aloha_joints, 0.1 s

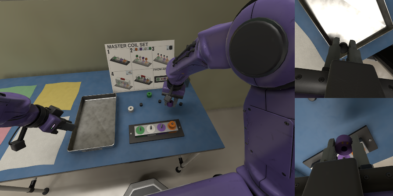R joints 154 -12 0 112 29 -50 33, 467 -208 115, 0 0 -100, -45 -89 0, 32. L joints 170 -15 -14 133 65 -49 -83, 415 246 154, 22 -22 -95, -71 -71 0, 18. Torso joints 741. Base. Head -12 50. Camera 125 -16 603, 63 -13 -77, -21 -98 0
[2.960, -0.268, -0.243, 2.320, 1.143, -0.852, -1.447, 0.19, 2.694, -0.207, -0.003, 1.958, 0.504, -0.868, 0.582, 0.34, 0.741, 0.000, 0.000, 0.000, -0.211, 0.874]

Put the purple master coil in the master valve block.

[2.962, -0.269, -0.243, 2.321, 1.142, -0.855, -1.445, 0.00, 2.748, -0.223, 0.047, 2.025, 0.504, -0.846, 0.798, 0.23, 0.740, 0.000, 0.000, 0.000, -0.211, 0.873]
